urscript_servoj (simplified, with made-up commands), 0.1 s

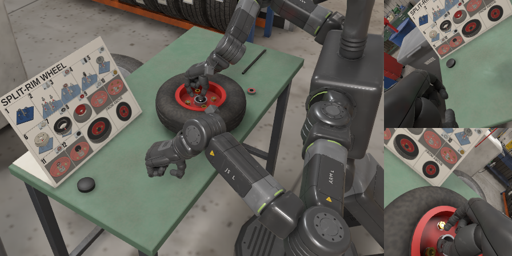R joints 113 13 -103 110 -113 83 -74, 453 23 119, 0 1 -100, 99 -10 0, 8, tips 15 30 124, 16 63 125, 6 44 74, -10 40 66, -21 39 60. L joints 101 100 -79 126 82 -71 28, 372 421 169, 0 0 -100, -100 0 0, 9, tips 18 -30 106, 18 -65 108, 6 -43 74, -10 -40 66, -22 -39 59. Torso joints 249. Base. Camera 42 1039 940, 29 -69 -66, -92 -39 0
right: servoj([1.9727, 0.2314, -1.8055, 1.9169, -1.9638, 1.4553, -1.2968])
right: rq_move(234)
right: set_thumb([0.015, 0.030, 0.124])
right: set_index([0.016, 0.063, 0.125])
right: set_middle([0.006, 0.044, 0.074])
right: set_ring([-0.010, 0.040, 0.066])
right: set_little([-0.021, 0.039, 0.060])
left: servoj([1.7652, 1.7376, -1.3836, 2.1927, 1.4355, -1.2444, 0.4847])
left: rq_move(230)
left: set_thumb([0.018, -0.030, 0.106])
left: set_index([0.018, -0.065, 0.108])
left: set_middle([0.006, -0.043, 0.074])
left: set_ring([-0.010, -0.040, 0.066])
left: set_little([-0.022, -0.039, 0.059])
set_torso([0.249])
set_base([0.000, 0.000, 0.0000])

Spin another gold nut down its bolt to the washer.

right: servoj([1.9692, 0.2808, -1.8041, 1.9663, -1.9958, 1.3699, -1.4206])
right: rq_move(235)
right: set_thumb([0.015, 0.031, 0.124])
right: set_index([0.016, 0.063, 0.126])
right: set_middle([0.007, 0.044, 0.074])
right: set_little([-0.021, 0.039, 0.059])
left: rq_move(229)
left: set_index([0.018, -0.064, 0.108])
set_base([0.000, 0.000, -0.0001])
